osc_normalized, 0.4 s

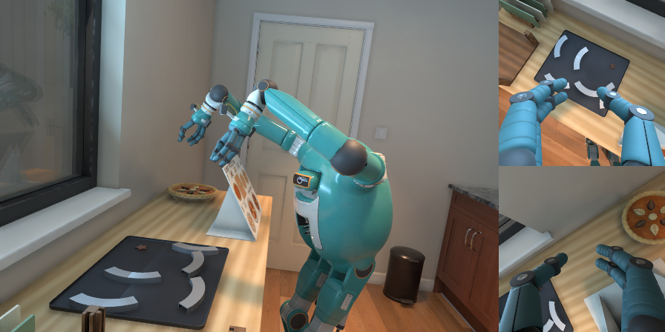R 580 -241 336, 43 -33 -84, -79 -59 -17, 41, tips 0 -30 145, 12 29 147, -12 28 146. L 577 241 345, 54 2 -84, 1 -100 -1, 44, tips 0 31 146, 12 -30 146, -12 -30 146. Base. Camera 841 1177 496, -35 -92 -17, -93 34 10

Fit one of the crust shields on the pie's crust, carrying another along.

[0.000, 0.000, 0.000, 0.000, 0.000, 0.000, 0.34, 0.000, 0.000, 0.000, 0.000, 0.000, 0.000, 0.000, 0.000, 0.000, 0.000, 0.000, 0.000, 0.000, 0.000, 0.000, 0.30, 0.000, 0.000, 0.000, 0.000, 0.000, 0.000, 0.000, 0.000, 0.000, 0.007, 0.116, -0.029]
